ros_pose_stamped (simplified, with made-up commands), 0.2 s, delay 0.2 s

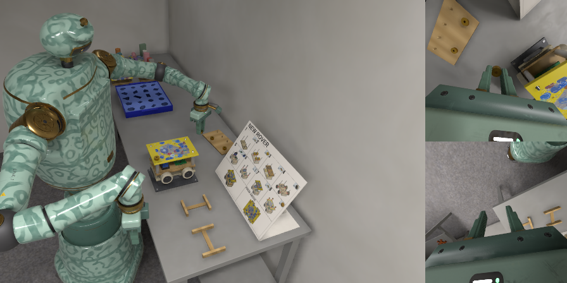R 373 -368 222, 1 0 -100, -26 97 0, 42. L 476 290 163, 2 0 -100, -43 -90 -1, 20. Base. Camera 619 -930 1008, -5 80 -59, 99 11 6
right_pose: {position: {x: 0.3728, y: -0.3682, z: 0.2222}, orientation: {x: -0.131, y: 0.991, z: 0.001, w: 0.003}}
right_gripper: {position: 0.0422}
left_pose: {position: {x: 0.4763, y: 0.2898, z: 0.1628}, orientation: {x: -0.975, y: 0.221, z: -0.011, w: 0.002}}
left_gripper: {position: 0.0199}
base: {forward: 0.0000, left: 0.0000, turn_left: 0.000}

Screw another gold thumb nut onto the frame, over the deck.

right_pose: {position: {x: 0.3728, y: -0.3683, z: 0.2224}, orientation: {x: -0.131, y: 0.991, z: 0.001, w: 0.004}}
left_pose: {position: {x: 0.4214, y: 0.2248, z: 0.2030}, orientation: {x: -0.884, y: 0.467, z: -0.005, w: -0.001}}
left_gripper: {position: 0.0093}
base: {forward: 0.0000, left: 0.0001, turn_left: 0.000}
